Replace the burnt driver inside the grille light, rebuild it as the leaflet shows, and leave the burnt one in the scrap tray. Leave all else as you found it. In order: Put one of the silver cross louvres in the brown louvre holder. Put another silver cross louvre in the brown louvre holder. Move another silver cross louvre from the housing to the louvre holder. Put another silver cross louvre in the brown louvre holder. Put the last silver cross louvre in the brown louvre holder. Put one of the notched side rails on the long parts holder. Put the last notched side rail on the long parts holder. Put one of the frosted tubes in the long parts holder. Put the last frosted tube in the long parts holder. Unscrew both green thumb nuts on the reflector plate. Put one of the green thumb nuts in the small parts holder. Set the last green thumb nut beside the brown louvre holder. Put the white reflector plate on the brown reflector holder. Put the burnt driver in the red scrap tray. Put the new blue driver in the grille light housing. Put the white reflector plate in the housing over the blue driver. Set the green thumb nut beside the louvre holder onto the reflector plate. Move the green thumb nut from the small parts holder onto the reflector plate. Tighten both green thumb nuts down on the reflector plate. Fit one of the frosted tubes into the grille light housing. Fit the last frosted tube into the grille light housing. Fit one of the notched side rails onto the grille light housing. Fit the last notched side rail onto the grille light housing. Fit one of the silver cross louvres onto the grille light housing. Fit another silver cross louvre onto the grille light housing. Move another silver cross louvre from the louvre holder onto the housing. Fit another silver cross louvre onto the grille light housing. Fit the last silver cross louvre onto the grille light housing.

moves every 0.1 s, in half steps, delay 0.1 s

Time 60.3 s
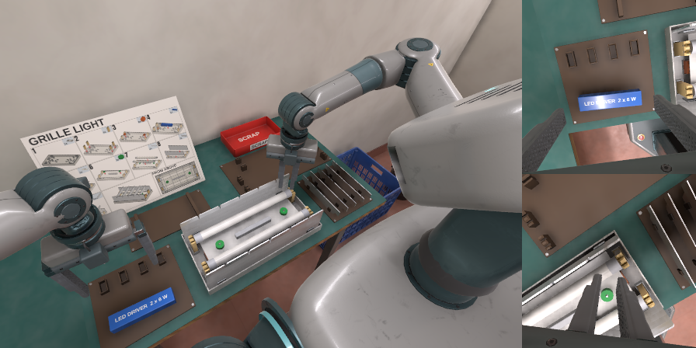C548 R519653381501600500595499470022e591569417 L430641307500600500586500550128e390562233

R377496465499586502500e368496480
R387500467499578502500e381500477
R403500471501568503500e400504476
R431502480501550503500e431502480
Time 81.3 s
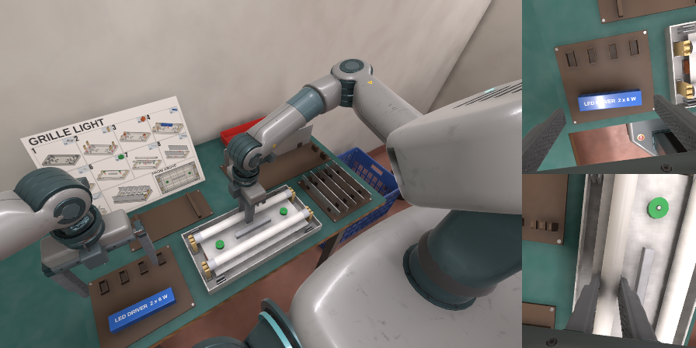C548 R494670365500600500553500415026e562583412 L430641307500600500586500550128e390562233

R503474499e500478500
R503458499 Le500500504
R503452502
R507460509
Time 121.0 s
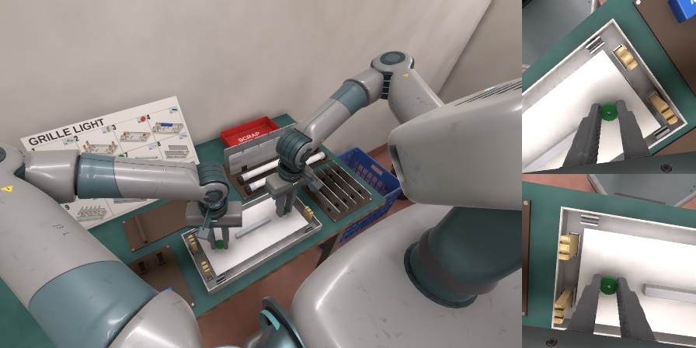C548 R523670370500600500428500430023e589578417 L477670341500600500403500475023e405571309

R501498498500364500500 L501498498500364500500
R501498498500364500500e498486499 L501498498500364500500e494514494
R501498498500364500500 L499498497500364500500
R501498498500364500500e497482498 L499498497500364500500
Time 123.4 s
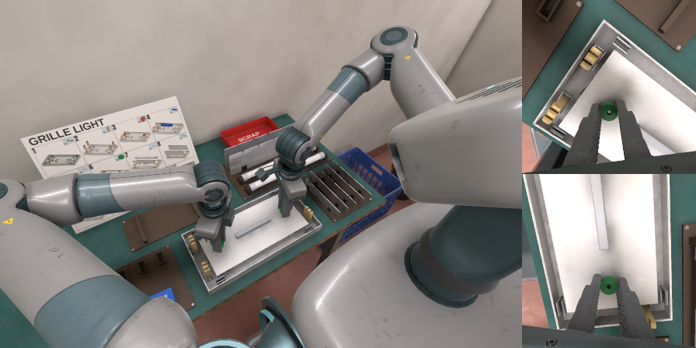C548 R523669370500600500471500596023e584564415 L476669341500600500522500597023e401586306

R501496498
hold
hold
R501492498 L501492498
R501484498 L501484498
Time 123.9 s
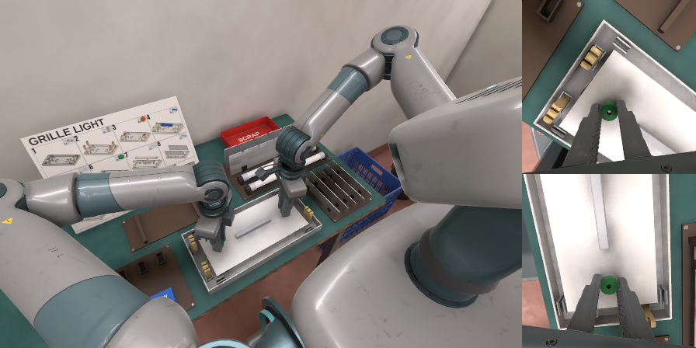C548 R523669370500600500471500596023e584564415 L476669341500600500522500597023e401586306

R501476498 L501476498
R503472499 L501472498
R504474500500508500500 L499474497500506500500
R506480501500518500500 L494478494500516500500
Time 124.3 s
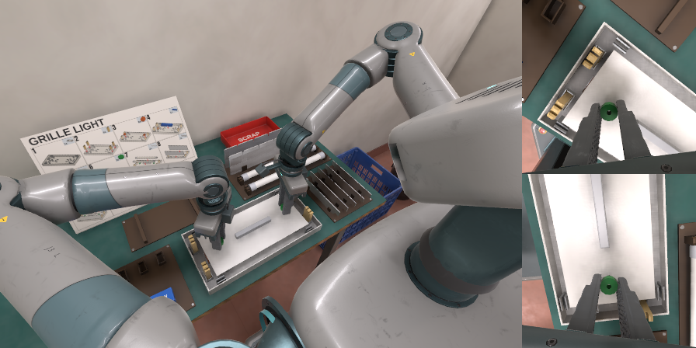C548 R524664370500600500472500596023e586561415 L476665341500600500523500597023e401583305

R510488506500536500500e517490498 L487486490500532500500
R516492509500552500500 L479492485500550500500e486488473
R522494513500572500500 L472496481500566500500e480490463
R527496513500584500500 L469496477500576500500e479490460
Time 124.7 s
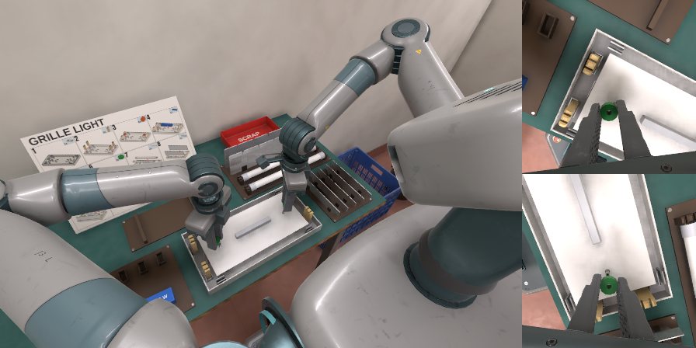C548 R526663372500600500501500600023e590559414 L473663339500600500548500588023e399581301

R530500515500592500500 L466498475500582500500e480494456
R532500516500594500500 L466498475500586500500e477496452
R532502516501594498500 L464504474500586500500e478498450
R529500517501594498500 L463502476499586502500
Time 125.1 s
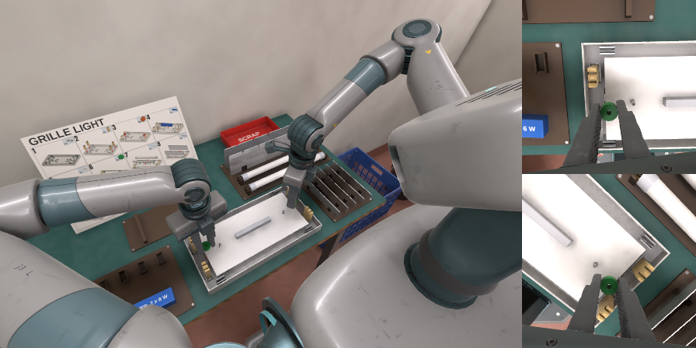C548 R531663375500600500554500584023e597560415 L467663335500600500585499553023e395580292

R529500517501594498500 L463502476499586502500
R529504517500594500500 L465504477499586502500
R531504518500596500500e546510501 L466506475500586500500
R529504517500596500500e539508500 L466510475500586500500
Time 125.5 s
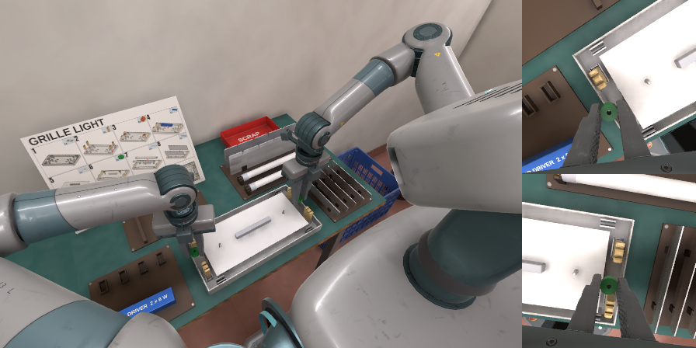C548 R536664378500600500591500540023e604562415 L460664331500600500600500503023e392580284

R530504515500594500500e536508498 L464514474500588500500
R530508515500594500500e540514498 L463520476500588500500
R530512515500594500500e540516498 L463524476500586500500
R529516517500594500500 L465528477502584501500
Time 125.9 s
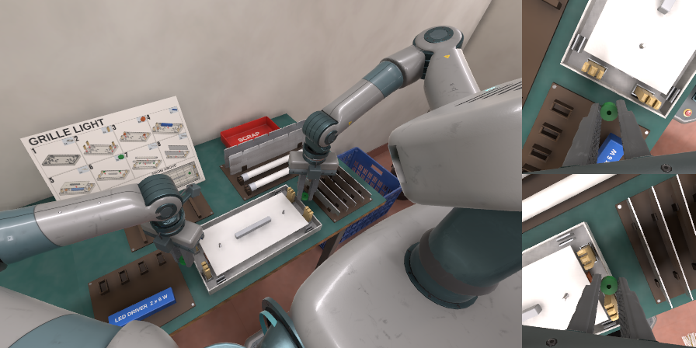C548 R541665381500600499599500484023e612564415 L454667327501600500588499452023e389581275

R529520517501594498500 L468532479502578501500
R529526517503594499500 L473536479502568501500e495512469
R527534513502586501500 L479532485499550502500
R524538514502574501500 L485526489499534502500
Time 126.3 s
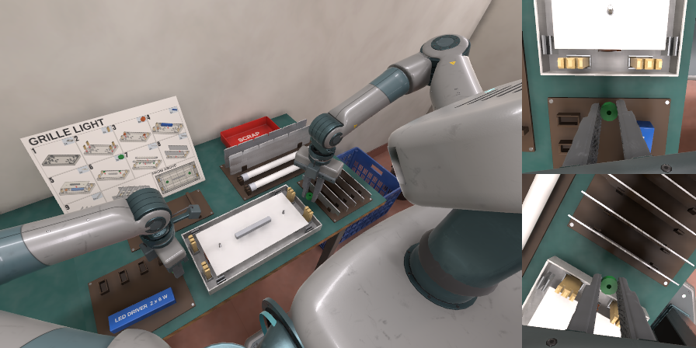C548 R546670384500600500574500433023e618569414 L448674323500600500560500420023e388583268

R518536508500556500500e515526502 L494522494500518500500
R513530505500538500500 L499520497
R506522501 L501516498
R503518499500508500500 L501510498500500500512
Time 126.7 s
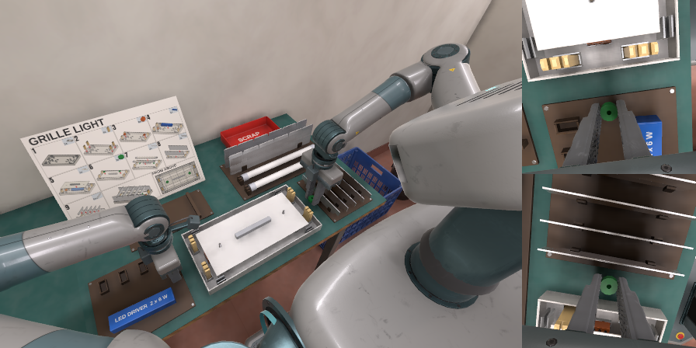C548 R549676386500600500554500416023e620573415 L447678323500600500553500415023e387585268

R502516501
R500516500
R501514498
R501510498500500500512
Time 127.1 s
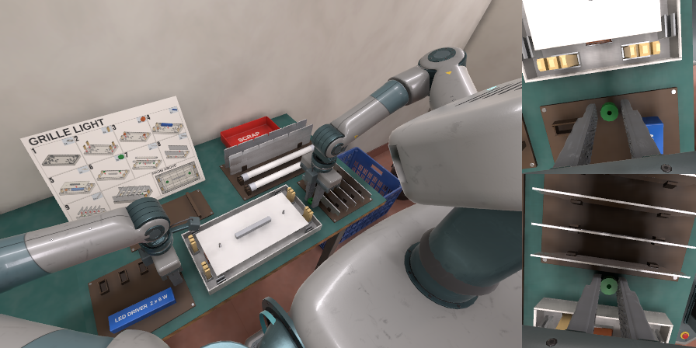C548 R549679386500600500553500415023e620575415 L447678323500600500553500415035e388585268

L501490498
L501480498
L501466498
R501496498 L503454499
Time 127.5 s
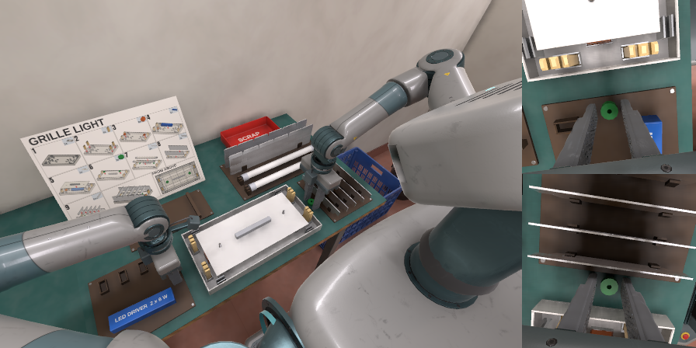C548 R549679386500600500553500415035e620576415 L447675323500600500553500415035e387584268

R501488498 L509446505
R501478498 L519442511
R501470498 L540446523
R501464498 L559450534
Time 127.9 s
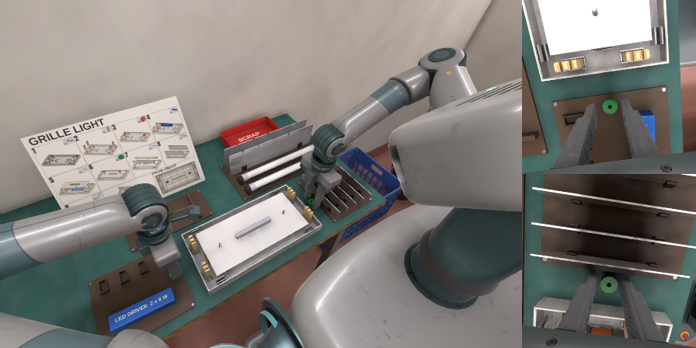C548 R549676386500600500553500415035e621574415 L450666325500600500553500415035e388579270

R501462498 L579464547e530472608
R502462501 L592476556e540478625
R503470499 L599488560e549486633
R501480498 L601496561e558496631
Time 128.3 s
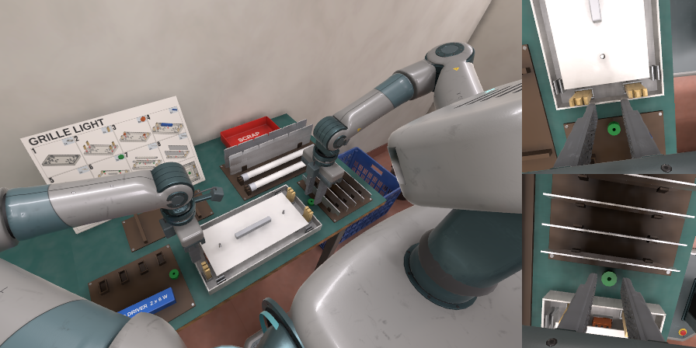C548 R549670386500600500553500415035e622571414 L465661334500600500553500415035e395574291

L602504560e566504629
L601508561e569508619
Re497496501 L601510561
L600512559
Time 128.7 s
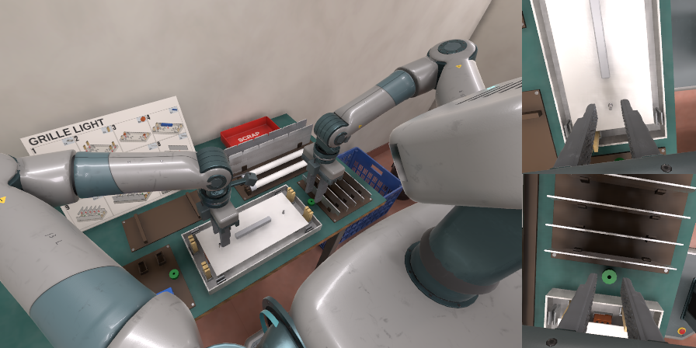C548 R549670386500600500553500415035e622570414 L483663345500600499553499415035e407575313

L593510555
L579510547
L559508534
L538506522
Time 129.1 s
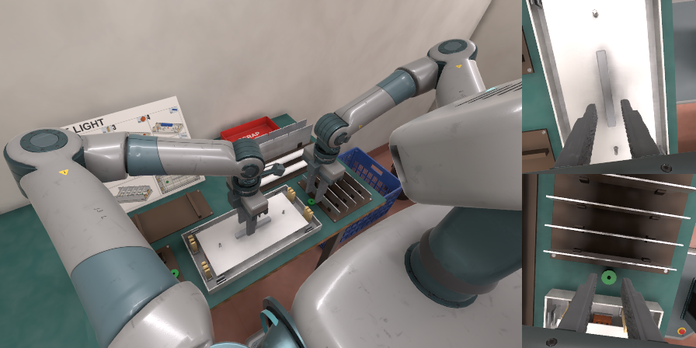C548 R549669386500600500553500415035e622569414 L497664354500600499553499415035e420577328

L519504511
hold
L501498498
hold
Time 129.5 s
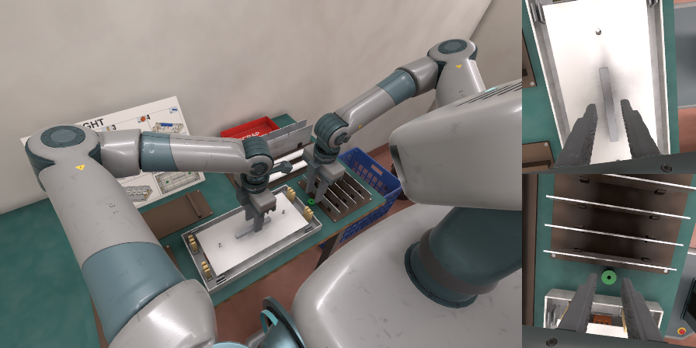C548 R549669386500600500553500415035e622569414 L500665356500600500553500415035e422578330

hold
hold
hold
L498498496
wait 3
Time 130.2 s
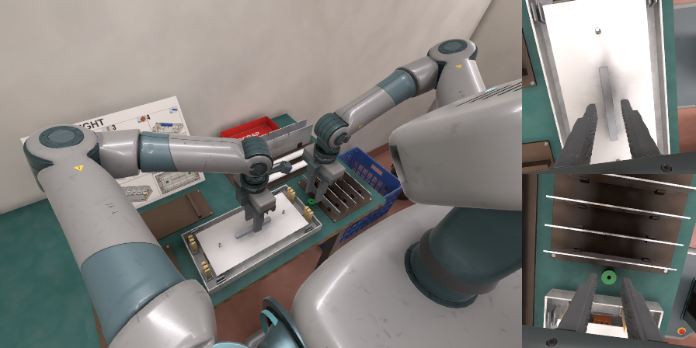C548 R549669386500600500553500415035e622569414 L500665355500600500553500415035e421578330

L501508498
L501518498
L501528498
L499532497
L499524497
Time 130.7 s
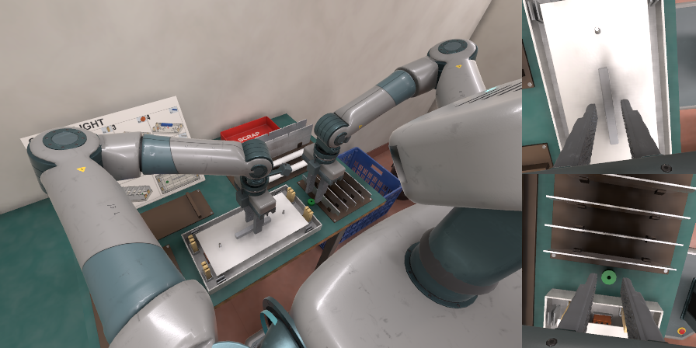C548 R549669386500600500553500415035e622569414 L500668356500600500553500415035e422581330

hold
L499502497
hold
L499500497502502501471
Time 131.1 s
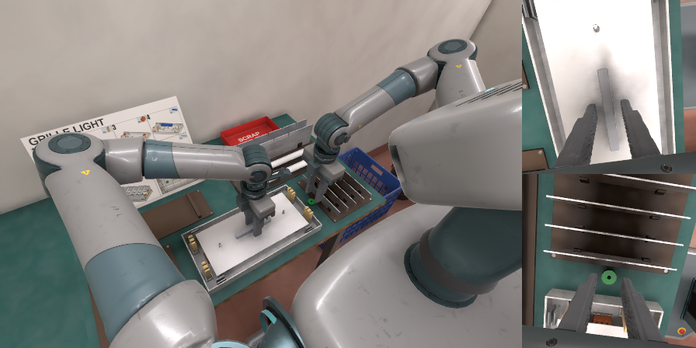C548 R549669386500600500553500415035e622569414 L500671355500600500553500415035e422582330

hold
hold
hold
hold
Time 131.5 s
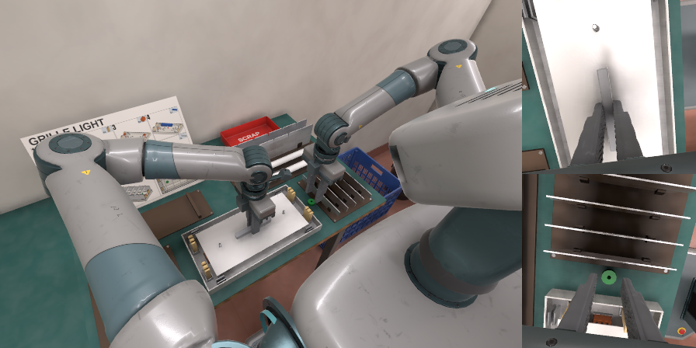C548 R549669386500600500553500415035e622569414 L500671355500600500553500415013e422582330

hold
L499490497
L499476497
L498456499
L501442498
R501492498 L494438499
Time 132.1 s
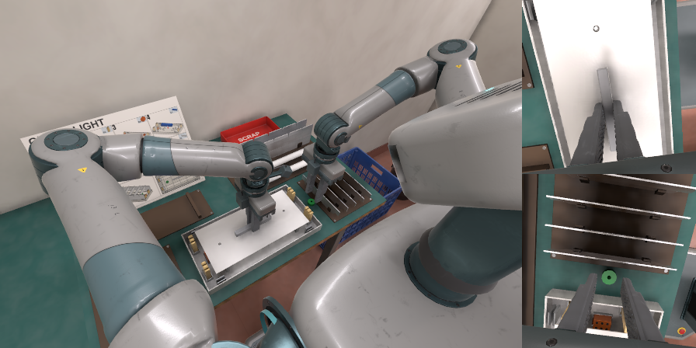C548 R549669386500600500553500415035e622569414 L500665355500600500553500415013e422578330

R501482498 L486446501
R494468494 L463462504e475470471
R485456489 L439474509
R467456478500500500521 L411482513
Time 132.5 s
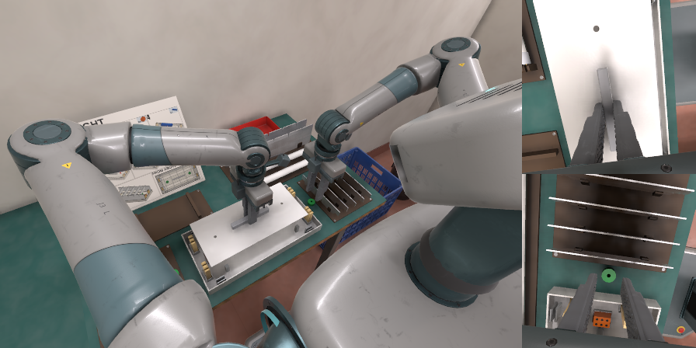C548 R548665386500600500553500415035e622567413 L495658357500600500553500415013e418572325

R445468463 L391488515
R423482450e392480513 L378494519
R404494439e363486512 L372498520
R394502431e348492506 L373502518
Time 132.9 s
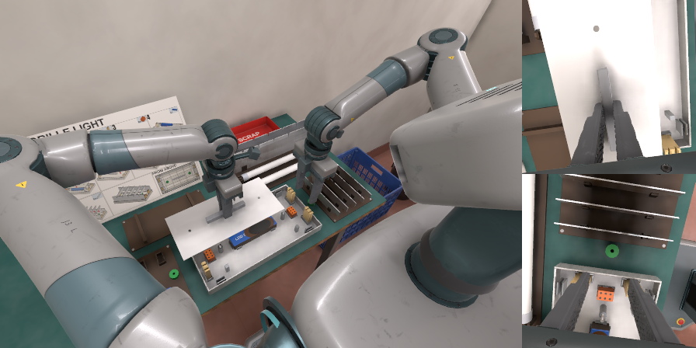C548 R536661379500600500553500415056e606563415 L474657360500600500552500415013e406573312

R390508426 L373506518
R388514425 L373512518
R390518426 L374520521
R394524431e359524475 L382532519e474524453
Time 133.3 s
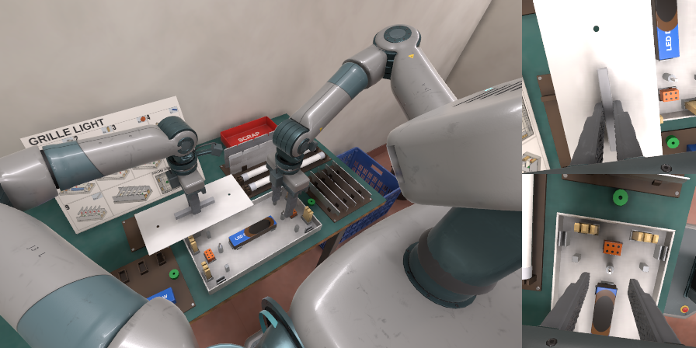C548 R516663366501600500553499415056e578564414 L452659364500600500552500415013e399575300

R406532438e377526472 L393548516e481530466
R424532451501500503500 L416554513e486532476
R449530465 L441552510e493532489
R470518480 L466536506e498520496
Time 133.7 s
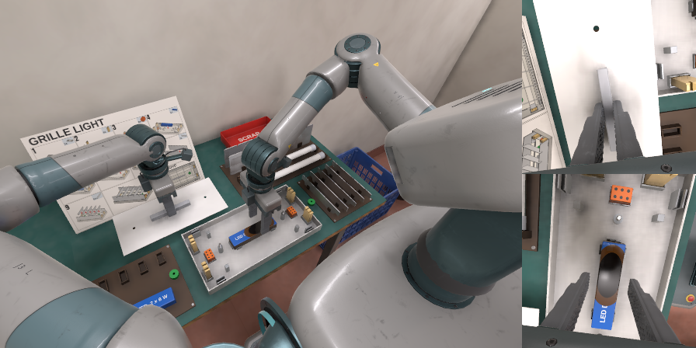C548 R501669357501600500553500415056e559568409 L435668367501600500553500415013e395581294

R490510489 L486516504e501512503
L497504501e501506503
hold
hold
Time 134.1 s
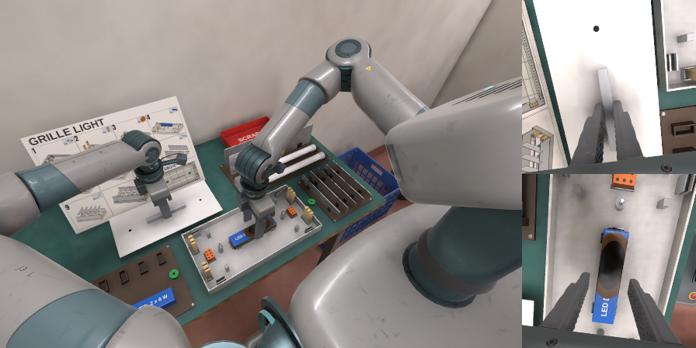C548 R500670356500600500553500415056e556569409 L433671367500600500553500415013e395582294

hold
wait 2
R504498500 L506494501
hold
L506496501
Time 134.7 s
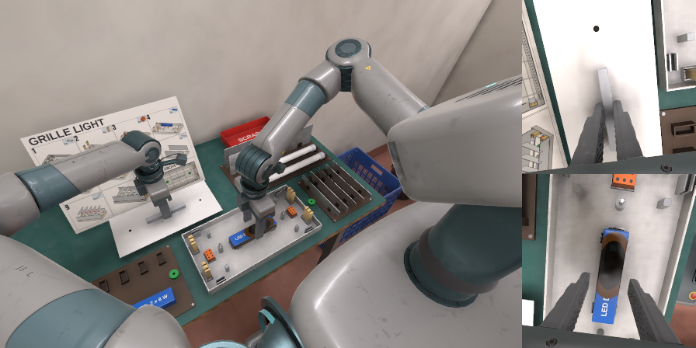C548 R500670356500600500553500415056e557569409 L433671367500600500553500415013e395582294

hold
hold
hold
R501510498 L501500498
R501522498 L502504497500498500500
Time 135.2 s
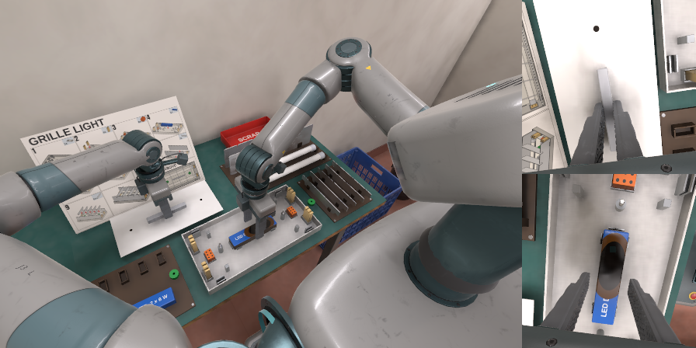C548 R500671356500600500553500415056e557569409 L434671367500600500553500415013e395582294

R501534498 L502510497
R501538498500498500500 L501512498
R503528499 L503512499
R503514499 L503508499
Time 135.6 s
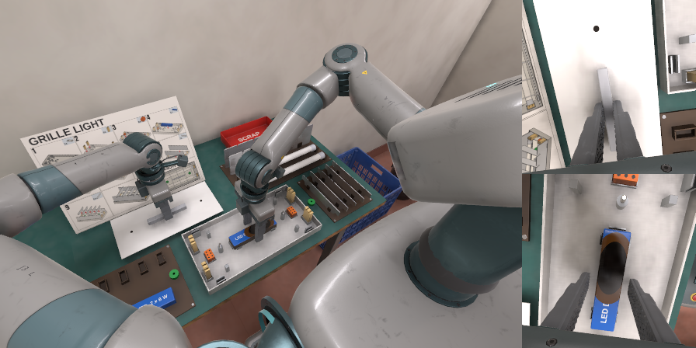C548 R500676356500600500553500415056e555574409 L433673367500600500553500415013e395583294

hold
hold
hold
R503500499500500500472 L501498498500500500521
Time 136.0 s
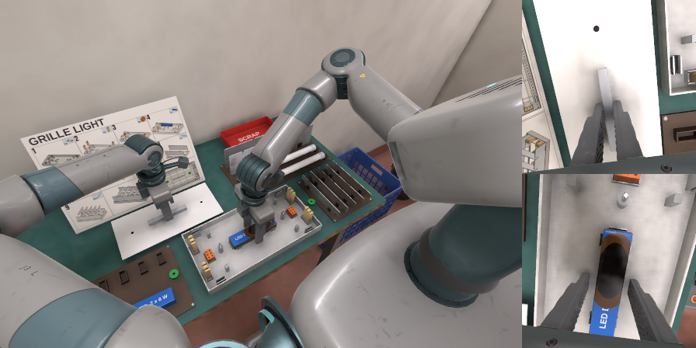C548 R500678356500600500554500416055e555575409 L434674367500600500553500415014e396584294

hold
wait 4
R503498499500500500490
R503492499 L503490499
R503482499 L503478499
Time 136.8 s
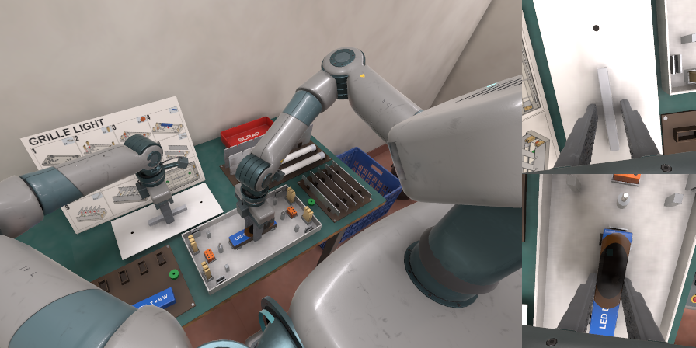C548 R500678356500600500554500416035e555575409 L433674367500600500553500415034e395584294

R501470498 L503466499
R500462500 L504460498
R501458510 L503464490
R503456523 L502472476500502500522
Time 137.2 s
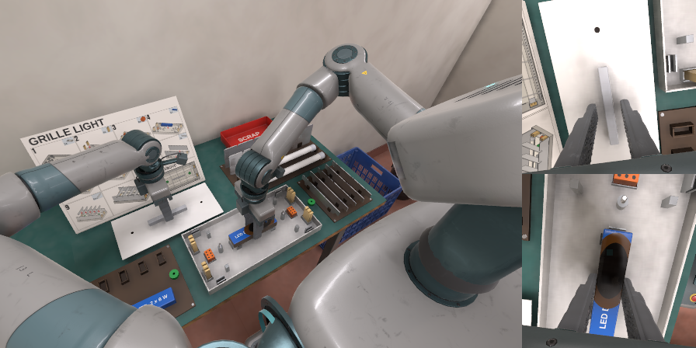C548 R500673356500600500554500416035e557571409 L434669367500600500553500415034e395581293

R502454548 L502484450
R501454570 L501492427e480494444
R499454597 L502496402500502500500e474494422
R499456613e565478515 L503498384498504499500e475498409
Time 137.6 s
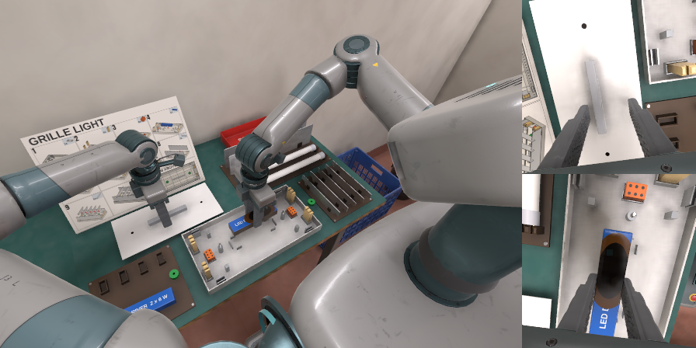C548 R500665365500600500554500416035e565566411 L433666358500600501552501415056e392579284

R498456622e564480514 L504502375498504499500e474504399
R499456625e556484512 L503504372498504499500e478506395
R500460627e546492508 L503506372498504499500
R500460627 L502506369498504499500
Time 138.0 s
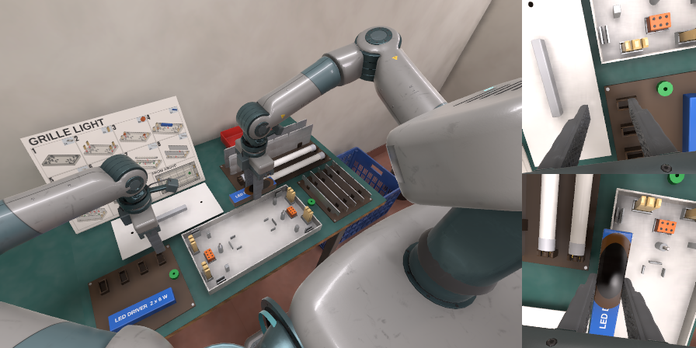C548 R499658386500600499554499416035e576563414 L434667336500600501551500414056e387580264

R500462627 L504506370498504499500
R501464626 L502508374499504502500
R501470626 L501508387
R499478625 L500508405497504501500
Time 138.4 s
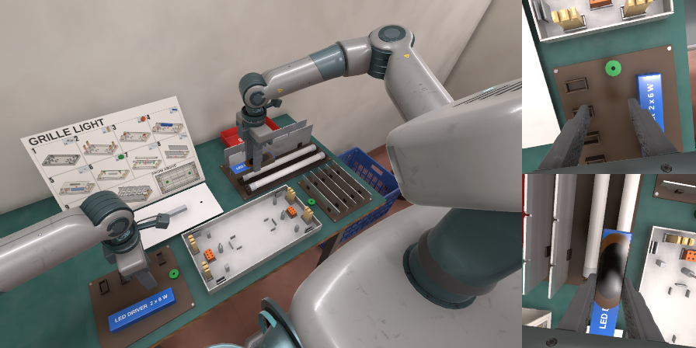C548 R499652409500600499554499416035e582563415 L433668314500600501548501412056e386583243

R498484626 L500508428498502499500
R498488626e484514500 L505506447498502499500
R500494627 L506502471
R501500626 L504498486
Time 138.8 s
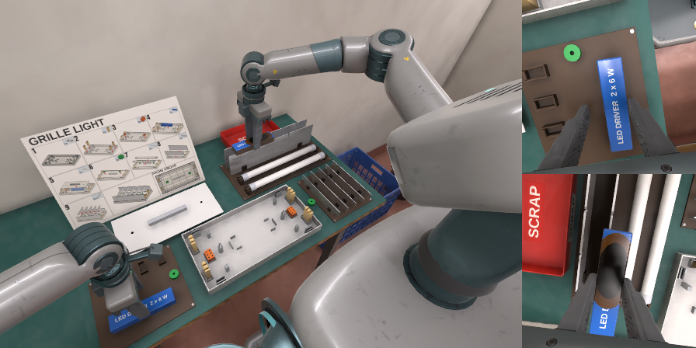C548 R498649431500600499554499416035e580566415 L433670301500600500547500412056e388585231

R501508626
R499516625 L503498499
R499534613
R499548597
